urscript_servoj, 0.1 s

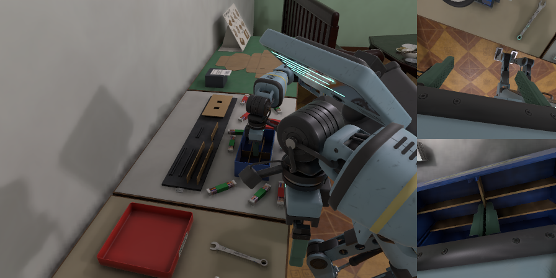R joints 132 66 -105 133 -92 83 -108, 389 -277 36, 0 -1 -100, 10 100 -1, 2. L joints 44 121 26 120 136 -102 40, 314 357 330, 0 0 -100, 0 -100 0, 110. Torso joints 315. Base. Camera 387 749 781, 15 -82 -55, -99 -16 -4
servoj([2.3053, 1.1451, -1.8354, 2.3173, -1.6045, 1.4452, -1.8775]) # right
rq_move(250) # right
servoj([0.7627, 2.1166, 0.4502, 2.0924, 2.3785, -1.7779, 0.6896]) # left
rq_move(0) # left
set_torso([0.315])
set_base([0.000, 0.000, 0.0000])

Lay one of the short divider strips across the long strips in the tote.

servoj([2.3004, 1.1451, -1.8377, 2.3164, -1.6105, 1.4412, -1.8776]) # right
rq_move(255) # right
servoj([0.7614, 2.1174, 0.4504, 2.0919, 2.3785, -1.7773, 0.6893]) # left
